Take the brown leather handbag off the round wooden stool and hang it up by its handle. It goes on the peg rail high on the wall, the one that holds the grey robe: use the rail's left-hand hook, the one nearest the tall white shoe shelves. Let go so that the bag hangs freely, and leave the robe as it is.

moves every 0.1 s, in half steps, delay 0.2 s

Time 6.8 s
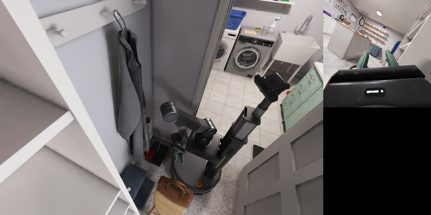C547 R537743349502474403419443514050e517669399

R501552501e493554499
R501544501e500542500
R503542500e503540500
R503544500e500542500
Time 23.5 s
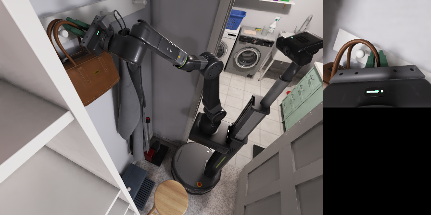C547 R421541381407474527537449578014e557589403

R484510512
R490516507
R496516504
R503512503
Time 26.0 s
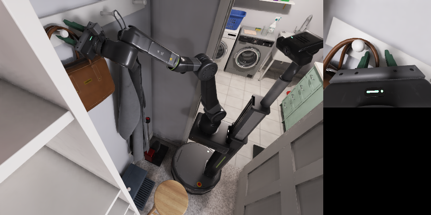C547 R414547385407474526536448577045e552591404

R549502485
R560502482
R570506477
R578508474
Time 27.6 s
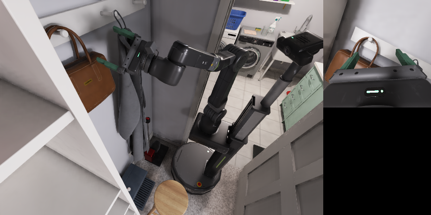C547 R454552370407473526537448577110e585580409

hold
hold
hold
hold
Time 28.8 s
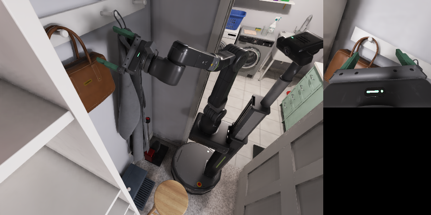C547 R454552370407473526537448577110e585580409

hold
hold
hold
hold
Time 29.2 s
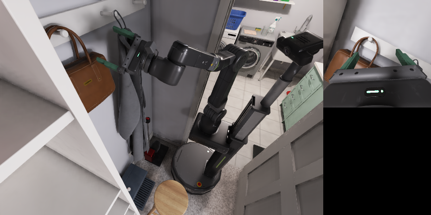C547 R454552370407473526537448577110e585580409

hold
hold
hold
hold
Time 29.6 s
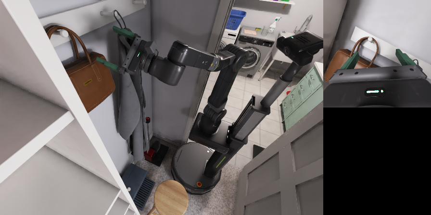C547 R454552370407473526537448577110e585580409

done
